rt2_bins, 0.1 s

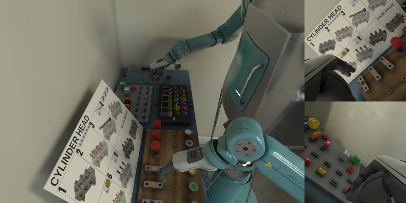R 428 -315 75, 10 0 -100, 99 -10 10, 0, tips 15 39 124, 16 55 125, 7 45 63. L 306 274 147, -3 0 -100, -100 0 3, 96, tips 15 12 123, 21 -106 124, 4 -106 125. Base. Camera 374 547 647, 6 -76 -64, -100 -8 0

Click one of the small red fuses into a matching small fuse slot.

0 112 132 128 128 128 128 255 128 128 128 128 128 128 128 128 128 128 128 128 128 128 128 0 128 128 128 128 128 128 128 128 128 128 128 128
